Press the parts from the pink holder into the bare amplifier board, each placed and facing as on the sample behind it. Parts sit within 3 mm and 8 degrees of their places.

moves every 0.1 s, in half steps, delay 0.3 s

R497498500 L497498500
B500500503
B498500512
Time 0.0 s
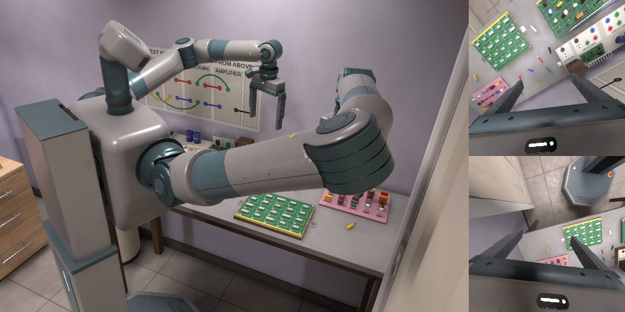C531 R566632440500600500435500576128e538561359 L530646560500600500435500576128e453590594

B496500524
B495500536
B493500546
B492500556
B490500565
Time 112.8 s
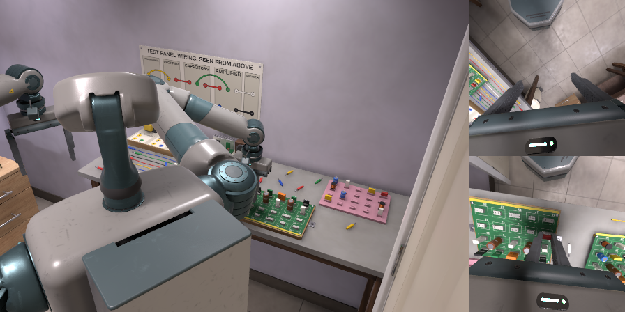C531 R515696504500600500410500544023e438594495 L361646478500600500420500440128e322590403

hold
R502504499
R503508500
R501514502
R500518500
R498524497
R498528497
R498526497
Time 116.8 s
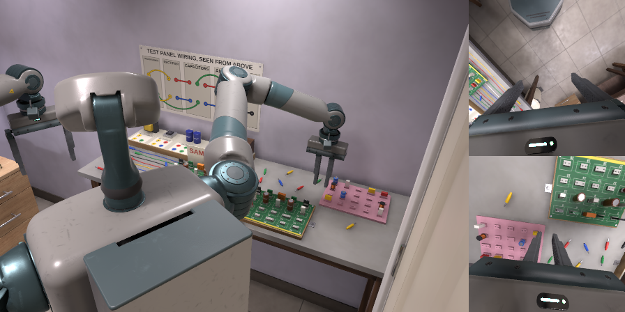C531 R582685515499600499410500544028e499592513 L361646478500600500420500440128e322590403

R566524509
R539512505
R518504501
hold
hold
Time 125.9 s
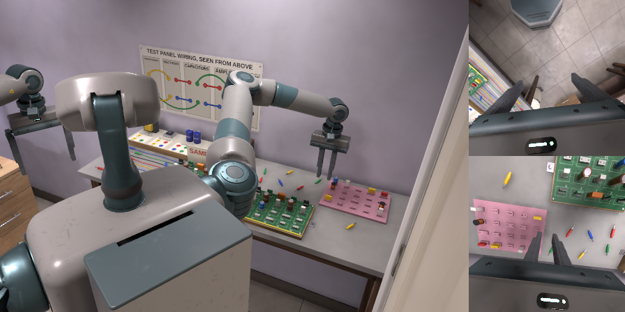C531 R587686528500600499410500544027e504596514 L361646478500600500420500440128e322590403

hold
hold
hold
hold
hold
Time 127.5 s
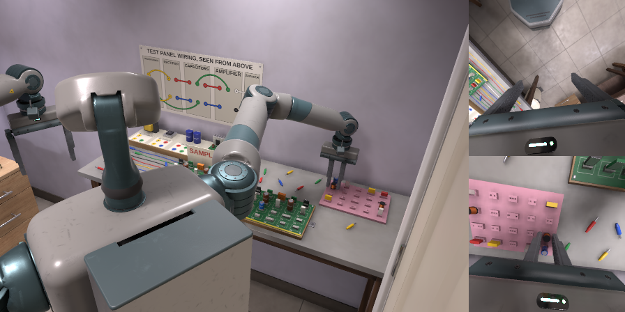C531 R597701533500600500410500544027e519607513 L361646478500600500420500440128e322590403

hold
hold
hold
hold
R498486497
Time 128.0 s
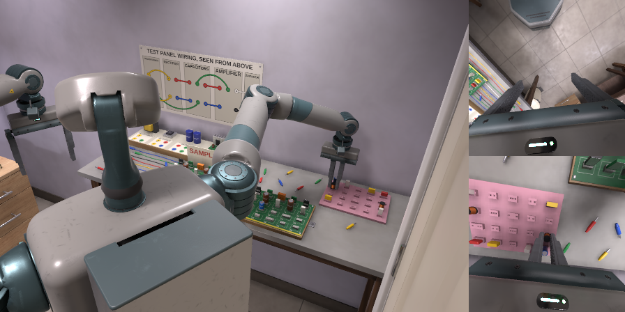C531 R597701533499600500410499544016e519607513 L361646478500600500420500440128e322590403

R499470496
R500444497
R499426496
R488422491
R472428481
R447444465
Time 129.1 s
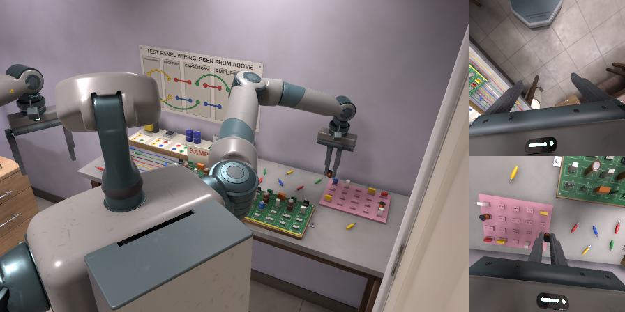C531 R589683527500600501410499544016e510597513 L361646478500600500420500440128e322590403

R381498423e385480486
R383500422e388478481
R383500422498498501500
R384498423
R389498427
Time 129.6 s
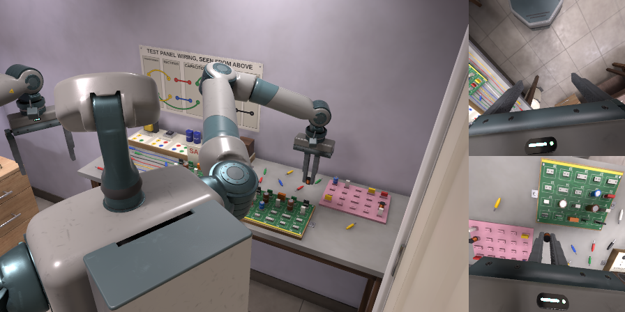C531 R565682513500600501410500544016e487590512 L361646478500600500420500440128e322590403

R396500432
R414508443
R435516457
R461534472
R480550485e488532504
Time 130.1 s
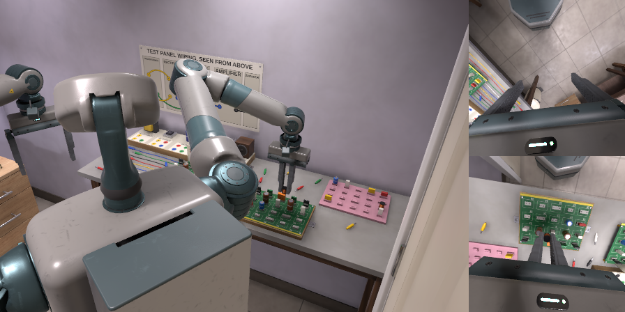C531 R542683498500600501410500544016e466586506 L361646478500600500420500440128e322590403

R493560495e499540511
R500558497
R499540498
R500520497
hold
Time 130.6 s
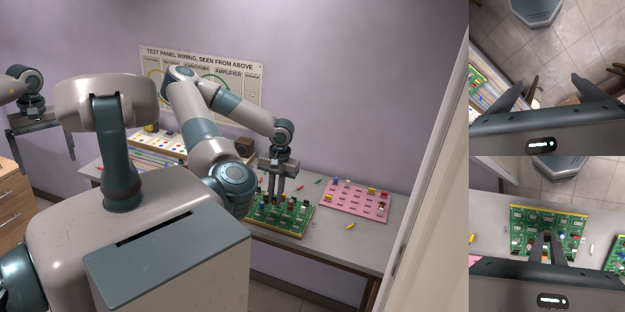C531 R536691494499600500410499544016e459590505 L361646478500600500420500440128e322590403

R500500497
hold
hold
hold
R500502497
R500508497
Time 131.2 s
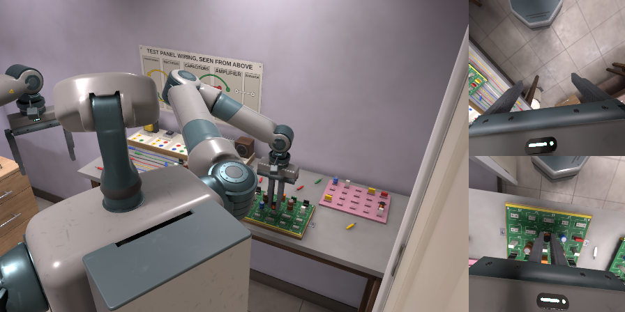C531 R536695494499600500410499544016e460594507 L361646478500600500420500440128e322590403

R500514497
R500518497
R499524498
R498528497
R496528498
hold
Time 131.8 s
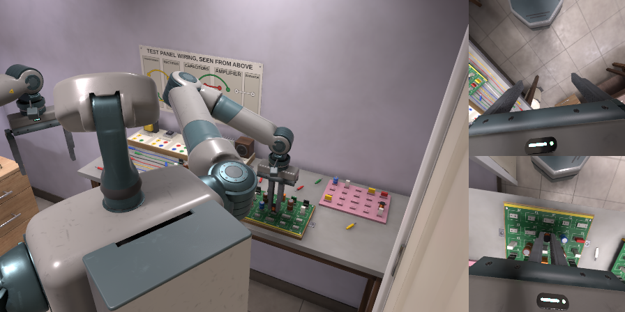C531 R536698494499600500410499544016e461596507 L361646478500600500420500440128e322590403

hold
hold
R498508497
R499502496498500501514
R499500496
R500498497500500500500
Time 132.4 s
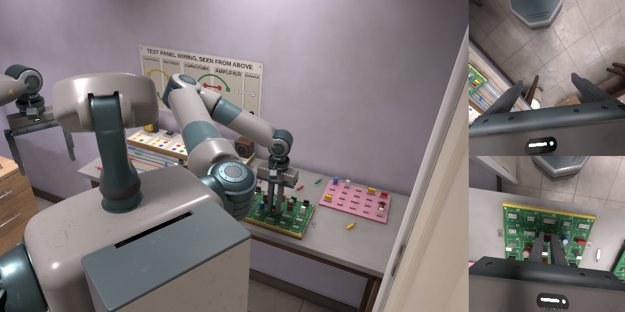C531 R536699494500600501410500544016e460598507 L360646478500600500420500440128e322590403

hold
R500490497
R500470497
R502446499
R508428501
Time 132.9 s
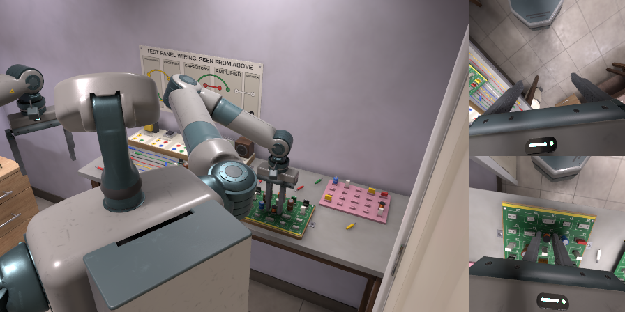C531 R536700494500600500410500544030e460598507 L361646479500600500420500440128e322590403

R518426504500500500503
R543440512e528460501
R570460524e554476514
R597478536e583494524
R612490542e596508529
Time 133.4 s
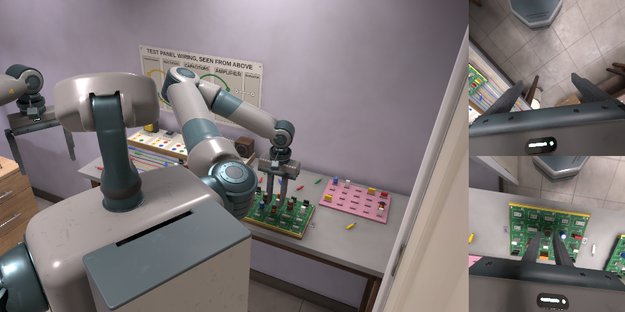C531 R537690495500600501410500544033e460591506 L361646478500600500420500440128e322590403

R621496544e606516528
R624498545502502499500e608518524
R624498545
R624500545
R617510543
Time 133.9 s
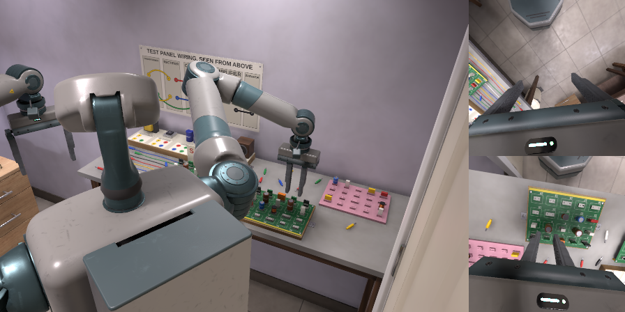C531 R555685502499600500410500544033e477589510 L361646479500600500420500440128e322590403

R606522538
R586526532
R563522522
R535512513
R517506505
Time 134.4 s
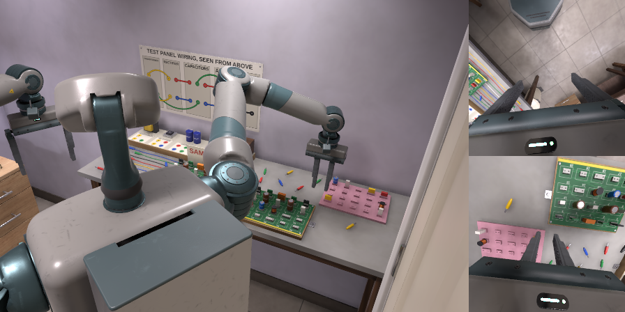C531 R578686510500600500410500544033e500594513 L361646478500600500420500440128e322590403

hold
hold
hold
R499524498
R499550498
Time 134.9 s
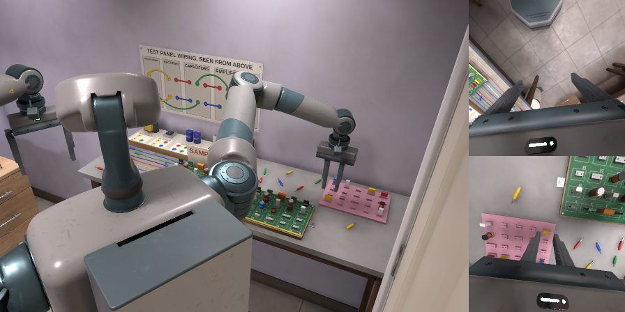C531 R588690514500600500410500544033e508597514 L361646478500600500420500440128e322590403

R499560498
R500550497
R500530497500502500500
R500514497
hold
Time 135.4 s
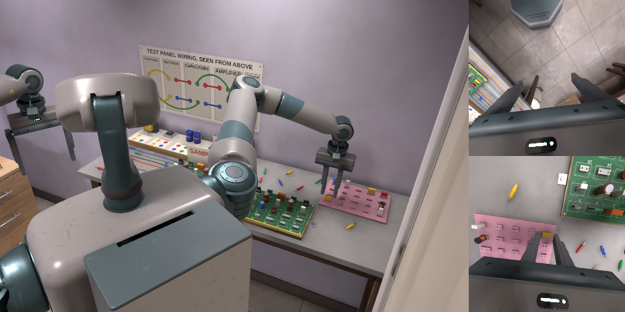C531 R588697515500600500410500544033e509600514 L361646478500600500420500440128e322590403

hold
hold
R500498497500500500467
hold
hold
hold
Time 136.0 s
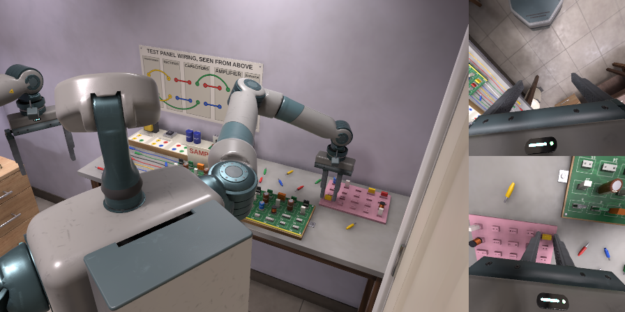C531 R588700515500600500411500545033e509603514 L361646478500600500420500440128e322590403

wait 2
R499484498
R499470498
R499446498
R496428495
R487422490
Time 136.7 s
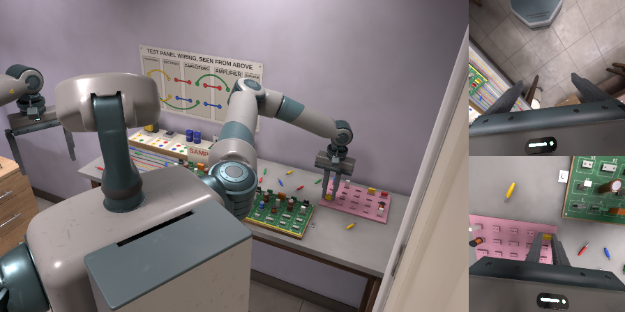C531 R588700515500600500411500545023e509603514 L361646478500600500420500440128e322590403

R475428481
R448442467500498500500
R426458451
R402474440
R391486433e403470490
